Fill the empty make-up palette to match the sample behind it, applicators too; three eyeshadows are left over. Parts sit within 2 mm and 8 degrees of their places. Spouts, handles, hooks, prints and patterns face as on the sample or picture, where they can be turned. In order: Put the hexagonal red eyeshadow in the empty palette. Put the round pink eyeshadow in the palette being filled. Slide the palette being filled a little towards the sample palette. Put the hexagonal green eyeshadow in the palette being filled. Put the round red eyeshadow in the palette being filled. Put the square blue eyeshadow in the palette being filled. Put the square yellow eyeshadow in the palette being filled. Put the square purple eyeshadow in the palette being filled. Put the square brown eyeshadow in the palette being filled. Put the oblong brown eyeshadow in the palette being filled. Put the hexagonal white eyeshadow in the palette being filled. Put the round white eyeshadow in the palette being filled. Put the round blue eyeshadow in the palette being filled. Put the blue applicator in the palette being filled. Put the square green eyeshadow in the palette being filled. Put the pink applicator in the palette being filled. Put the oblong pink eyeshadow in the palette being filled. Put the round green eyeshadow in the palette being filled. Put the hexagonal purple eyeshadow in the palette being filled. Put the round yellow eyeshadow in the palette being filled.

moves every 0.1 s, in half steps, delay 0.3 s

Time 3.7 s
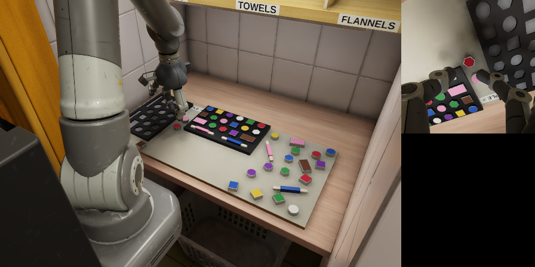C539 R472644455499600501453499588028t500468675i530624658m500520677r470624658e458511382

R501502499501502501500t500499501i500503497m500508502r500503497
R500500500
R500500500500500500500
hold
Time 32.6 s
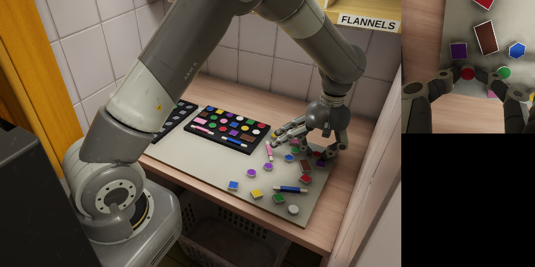C539 R580656415499600500408499540022t500476676i530622659m500521678r470622659e510529378

R455470511500498500500e464472495
R436478514
R416486521
R402490524500498500500
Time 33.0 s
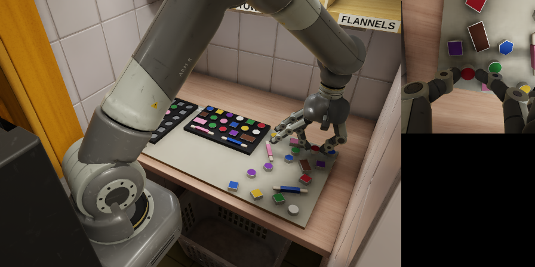C539 R576649416499600500408499539022t500476676i530616664m500521679r470616664e503524377

R396496525
R396498525
R396500525499498501500i500498501r500498501
R396500525
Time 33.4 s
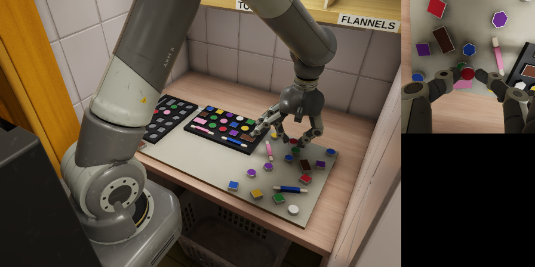C539 R556646421500600501408499538022t500476676i530614665m500521679r470614665e491516375

R396500525
R396500525
R398500523500498500500
R398498523
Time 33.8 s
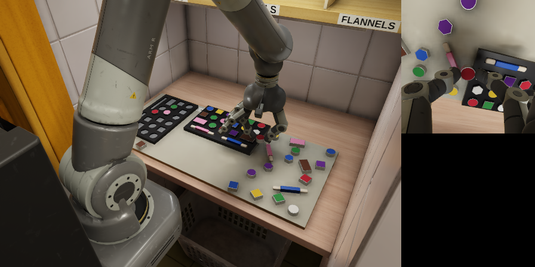C539 R533646426500600500407500537022t500476676i530612666m500521679r470612666e480511373

R396498525500498503500
R396500525500498503500
R398500526
R396500525500498500500
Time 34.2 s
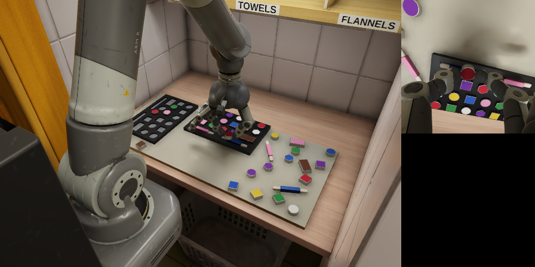C539 R510646431500600500407500536022t500476676i530612666m500521679r470612666e471508371

R398502523
R398504523
R398508526500498503500
R399512524
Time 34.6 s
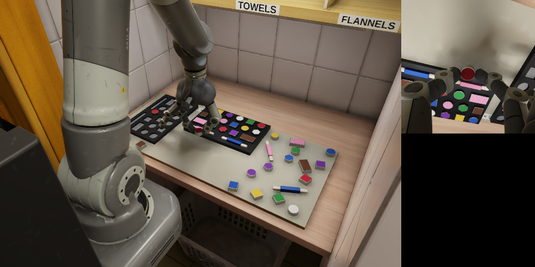C539 R486646436500600500406500535022t500476676i530612666m500521679r470612666e464507370

R410514521500498500500
R429514516500498500500
R451514512
R471512508
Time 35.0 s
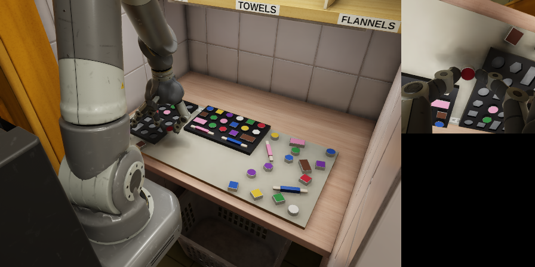C539 R464648442500600500406500534022t500476676i530612666m500521679r470612666e459508374

R487514502
R496514499e493504510
R500508500
R500502500
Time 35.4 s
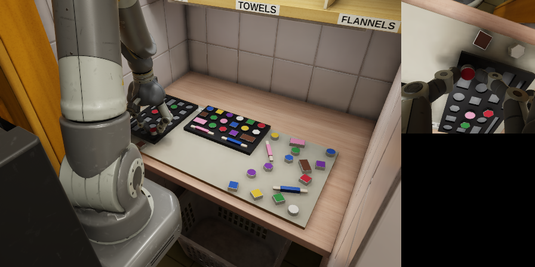C539 R454651444500600500406500534022t500476676i530612666m500521679r470612666e458509378

hold
hold
R501500499
R503502500
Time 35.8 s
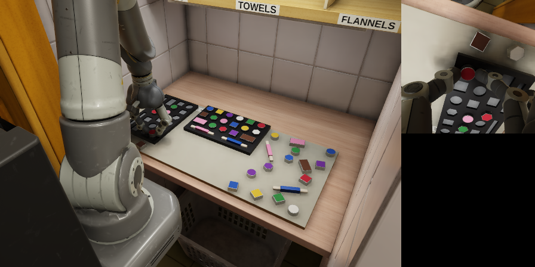C539 R454653444500600500406500534022t500476676i530612666m500521679r470612666e457509379

hold
R500502500t500502499m500495498
Rt500501500m500498500
Rt500499500m500501500
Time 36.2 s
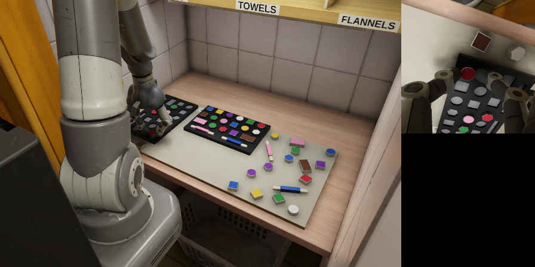C539 R454653444500600500406500534022t500476676i530612666m500521679r470612666e457510379

R500498500t500498500m500503500
R500496500t500497500m500504500
R500488500t500497500
R501482499t500497500i500505497m500504500r500505497
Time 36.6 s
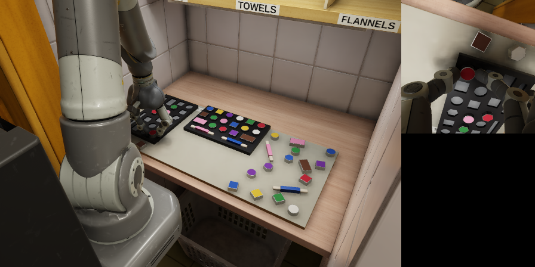C539 R454653444500600500406500534025t500474676i530612666m500522679r470612666e457510379

R510478492i500508494r500508494
R518480484i500509493m500501499r500509493
R534482469t500500499i500507494r500507494
R550486454
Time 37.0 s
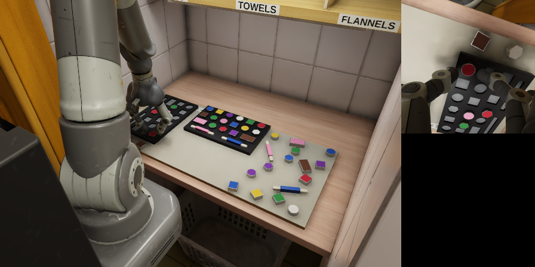C539 R455650443500600500406500534032t500471676i530617664m500527679r470617664e457508376

R567490439
R576494429500498500500
R579498426i500501499r500501499
R580500424
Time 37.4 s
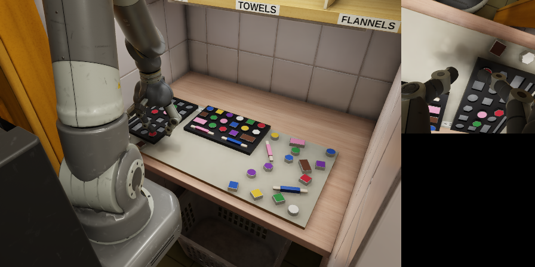C539 R465647433500600500406500534032t500471676i530624658m500526678r470624658e458505366

R580500427
R579500426
R580502424
R582504425499500501500
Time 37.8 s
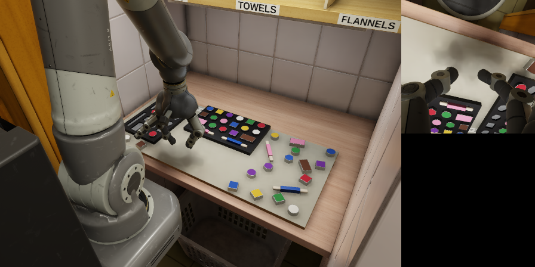C539 R483646417499600501406499533032t500471675i530624657m500526678r470624657e459503356

R580506427
R577510427
R568512435
R557514446
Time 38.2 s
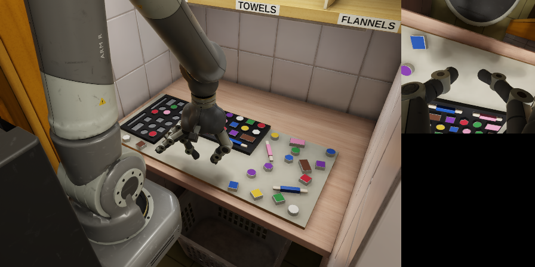C539 R501647400498600501405497533032t500471675i530624657m500526678r470624657e461503351

R541512464
R525510479
R511504491
R504500498
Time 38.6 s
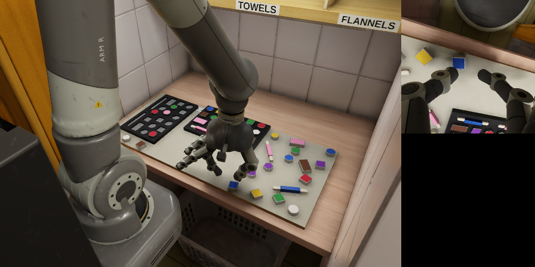C539 R514650388498600501405498533032t500471675i530624657m500526678r470624657e465503352

hold
hold
hold
R500514500
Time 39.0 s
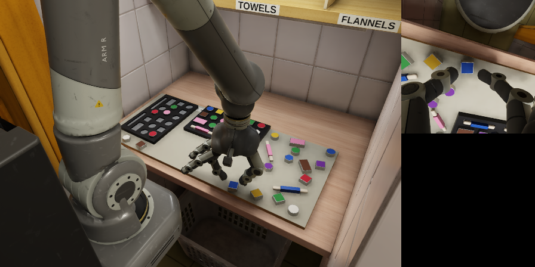C539 R515650387498600500406498533032t500471675i530624657m500526678r470624657e466504353

R500526500500498500500
R501528499
R501522499t500503500m500496500
R500514500t500504500
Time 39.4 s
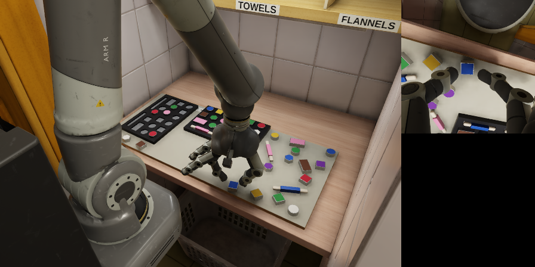C539 R516653387498600500405498532032t500471675i530624657m500526678r470624657e468504355

Rm500495500
Rt500504500m500495500
Rt500504500m500495500
Rt500500501m500499500
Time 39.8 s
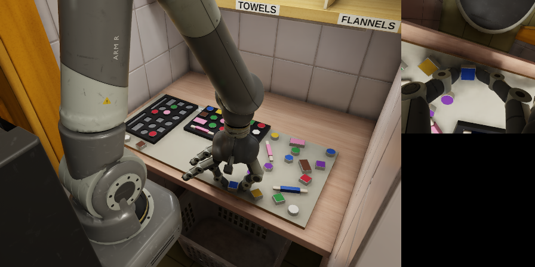C539 R516656387498600500405499532025t500474675i530624657m500523678r470624657e471505358

Rt500501500i500496503m500497499r500496503
R499488499t500501499i500493506r500493506
R499474501t500503499m500495498
R493466507i500495504r500495504
R487466518500502500500i500495504m500496499r500495504
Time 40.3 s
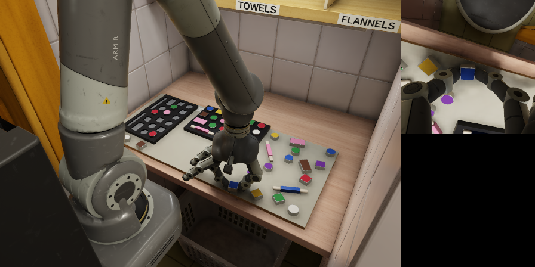C539 R516655387499600500405499532023t500475676i530621660m500521678r470621660e470505357

R476472535500506500500i500496503r500496503
R464478551500508500500i500497502r500497502
R453486566500506500500
R445492578500506500500
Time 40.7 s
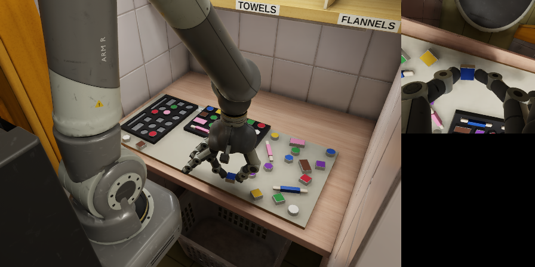C539 R512648391499600501406499534022t500475676i530615665m500520678r470615665e464503352

R441496579500508500500
R440498581500508500500
R440500581501506501500
R441502582501506501500
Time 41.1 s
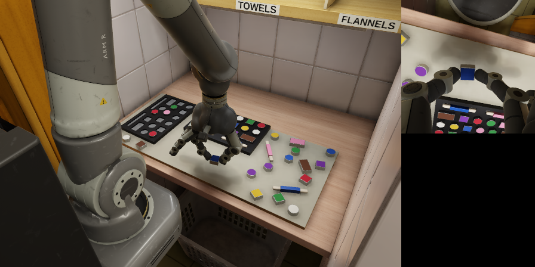C539 R501646407500600500408500539022t500475676i530613666m500521678r470613666e462503354

R441502579501508501500
R441500579501508501500
R443498580501506501500
R443500580501506501500
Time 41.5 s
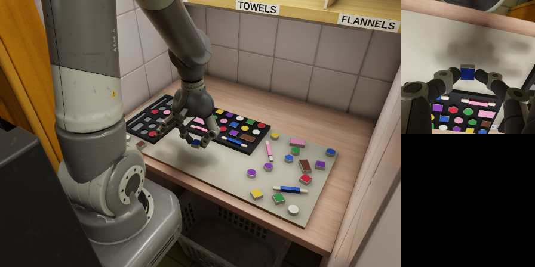C539 R487646425500600500411500545022t500475676i530613666m500521678r470613666e462505363

R441502579501506501500
R441504579501506499500
R441508579501508499500e484522559
R443512578501508501500e483524560
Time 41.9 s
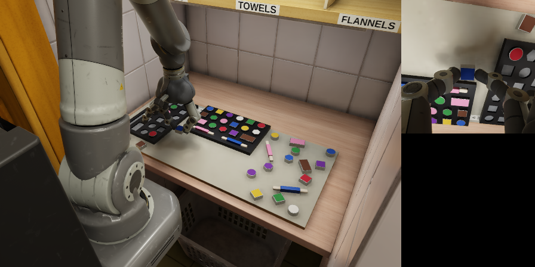C539 R474646443499600500413500549022t500475676i530613666m500521678r470613666e462508374

R451514569501506501500
R460516556501506501500
R473514538501506501500
R484512523
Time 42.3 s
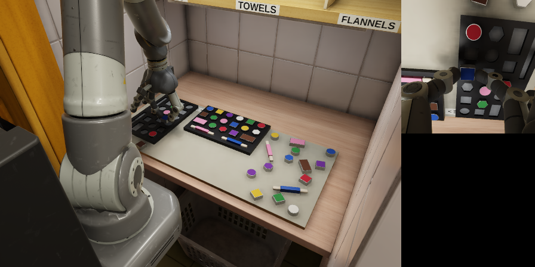C539 R461649460500600499416501554022t500475676i530613666m500521678r470613666e458513387

R493512510
R499514501
hold
R500502500501500499500
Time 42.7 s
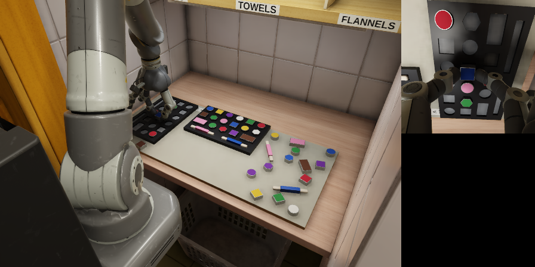C539 R457652466500600499418500557022t500475676i530613666m500521678r470613666e457517393

hold
hold
R501502499
R500502500
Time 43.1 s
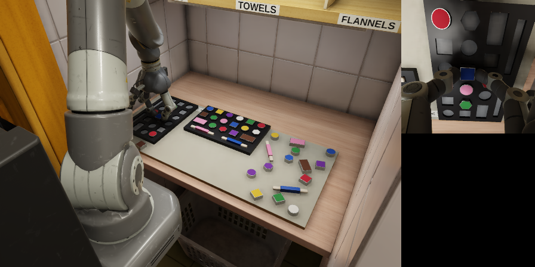C539 R457653466500600500418500557022t500475676i530613666m500521678r470613666e457517394

R500502500500502500500
R500502500m500497499
Rt500501500m500499500
R500500500t500499500m500501500
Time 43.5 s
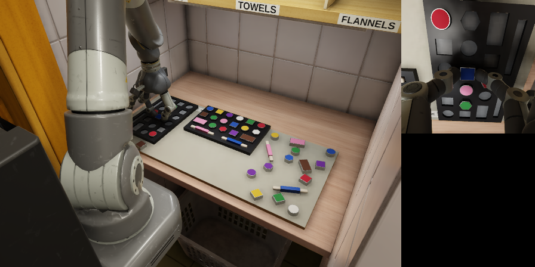C539 R457653466500600500418500557022t500475676i530613666m500521678r470613666e457517394

R500498500t500497500m500502500
R500496500m500502500
R500488500
R501480499t500498500i500505497m500504500r500505497
R507478493500502500500i500508494r500508494
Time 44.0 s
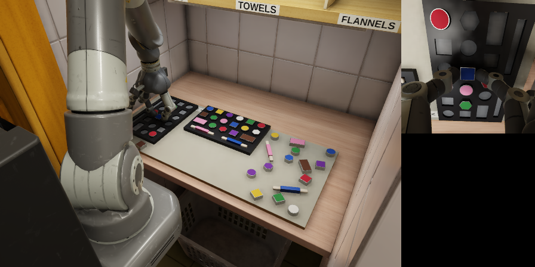C539 R457653466500600500418500557026t500473676i530613666m500522678r470613666e457517394

R515478481500504500500i500508494r500508494
R528482466500508500500i500505496r500505496
R543486450499512501500
R556490435499514501500i500503497r500503497
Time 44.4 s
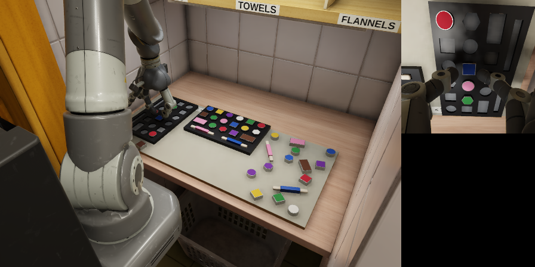C539 R458649464500600500419500559031t500472676i530619662m500526678r470619662e457514390

R563494425500516500500i500502498r500502498
R564496421500516500500
R564498421500514500500
R566500422500514500500
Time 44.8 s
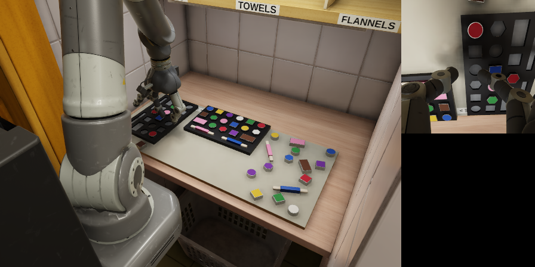C539 R470646451500600500426500567032t500472676i530624658m500526678r470624658e460510379

R566500422499514499500
R567500420497514500500
R566500422499514501500
R566500422500514500500
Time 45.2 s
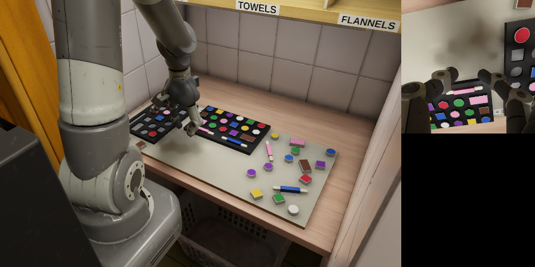C539 R485646433500600501434499575032t500472676i530624657m500526678r470624657e462506368

R566500422499516499500
R566500422499516499500
R567500420499514499500
R567502420499514499500
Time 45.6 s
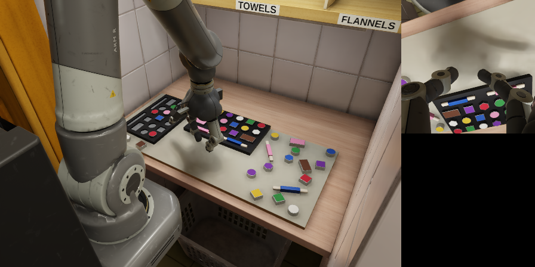C539 R500646415499600501443498582032t500471676i530624657m500526678r470624657e463504359

R566504422499514499500
R566506422499514499500
R566510422499514499500
R558514431499516499500
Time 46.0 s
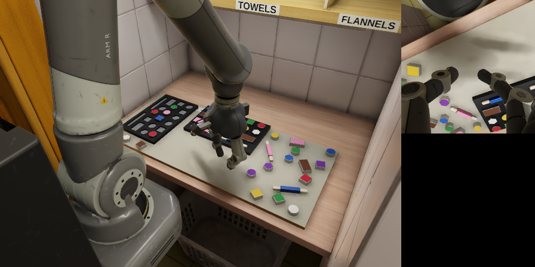C539 R515647398499600502452498588032t500471676i530624657m500526678r470624657e465504355

R547514445499514499500
R532512465499510499500
R520510478499506499500
R508506488
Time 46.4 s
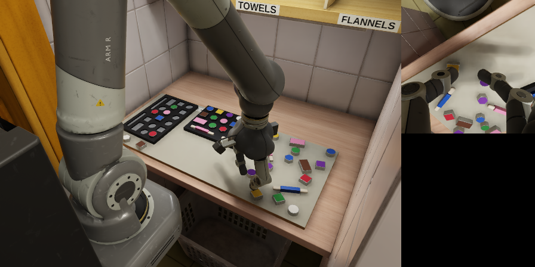C539 R528649383499600502462498593032t500471676i530624657m500526678r470624657e470504355

hold
hold
hold
R501512501
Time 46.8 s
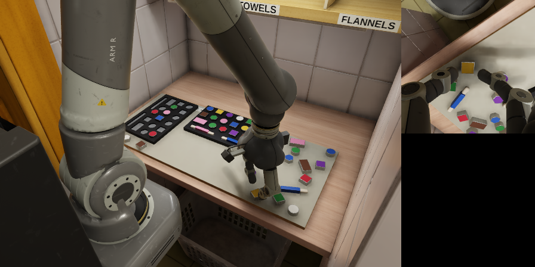C539 R530651379500600501465499594032t500471676i530624657m500526678r470624657e472505356

R501524501
R500526500
R499522501t500504500m500495500
R499512501t500505500
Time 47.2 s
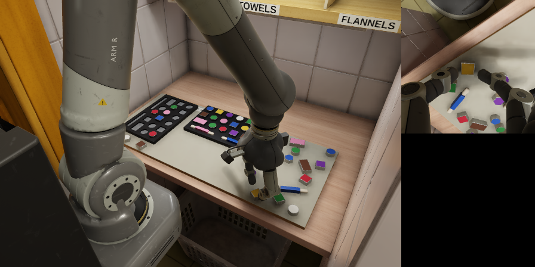C539 R531653380500600501465499594032t500471676i530624657m500526678r470624657e474506358

R500506500t500505500m500495500
Rt500505500m500494500
Rt500501500m500498500
Rt500502499i500497503m500496498r500497503
